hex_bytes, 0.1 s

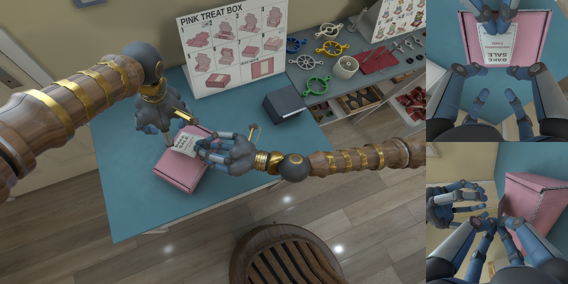R -27 640 242, -92 26 30, -6 65 -76, 2, tips 0 -10 179, 11 0 179, 0 11 179, -11 0 180. L -132 617 301, 0 100 0, 26 0 -96, 63, tips 0 42 179, 41 0 179, 0 -41 179, -41 0 178. Base. Camera 763, 2 93 38, 100 -2 0

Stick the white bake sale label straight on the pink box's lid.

82E8367F9800800800FFF80080080080080080080080080080080080083082F8277C183F800ACE800800800800800800800800800800800800800800800
